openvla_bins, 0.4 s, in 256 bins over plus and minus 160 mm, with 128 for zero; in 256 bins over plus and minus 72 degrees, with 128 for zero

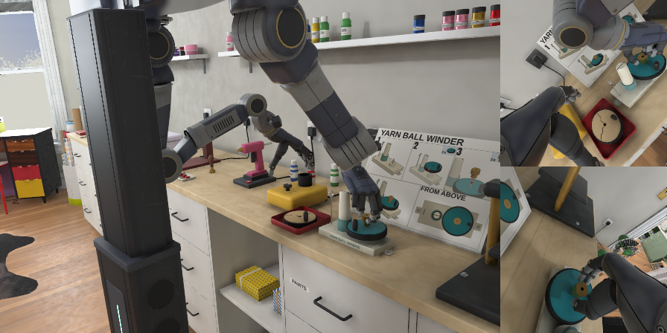R 318 135 1090, 6 96 26, 31 23 -92, 31, tips 15 23 124, 24 69 125, 7 69 125, -10 43 57, -22 41 51. L 126 13 1213, 4 97 26, -93 13 -35, 96, tips 15 21 118, 21 -115 119, 4 -115 120, -13 -116 117, -28 -112 96. Base. Camera 522, -6 -96 -26

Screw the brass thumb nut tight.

128 128 128 122 48 107 90 128 129 128 128 128 128 128 128 128 128 127 132 129 128 131 128 128 128 128 128 128 255 128 128 128 128 128 128 128 128 128 128 128 128 128 128 128 128 128 128
